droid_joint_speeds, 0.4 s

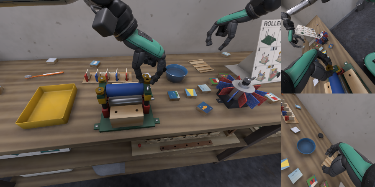R joints 124 63 -103 71 109 -66 -18, 618 -394 192, 1 1 -100, 91 42 1, 38, tips 15 21 124, 24 73 126, 6 73 125, -10 40 66, -21 39 60. L joints 124 28 -98 100 126 -55 -24, 430 -70 177, 0 0 -100, 0 100 0, 17, tips 15 -28 124, 24 -58 125, 6 -63 125, -10 -43 56, -22 -42 51. Torso joints 204. Base. Head -7 36. Camera 162 -11 393, 69 -10 -71, -12 -99 2

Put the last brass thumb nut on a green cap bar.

[0.00, 0.00, 0.00, -0.01, 0.00, 0.00, 0.00, 0.60, 0.000, 0.000, 0.000, 0.000, 0.000, 0.000, 0.000, 0.000, 0.000, 0.000, 0.000, 0.000, 0.000, 0.000, 0.000, 0.04, 0.02, -0.06, 0.16, -0.20, 0.16, 0.11, 0.98, 0.000, 0.000, 0.000, 0.000, 0.000, 0.000, 0.000, 0.000, 0.000, 0.000, 0.000, 0.000, 0.000, 0.000, 0.000, 0.000, 0.000, 0.000, 0.000, 0.00, 0.00]
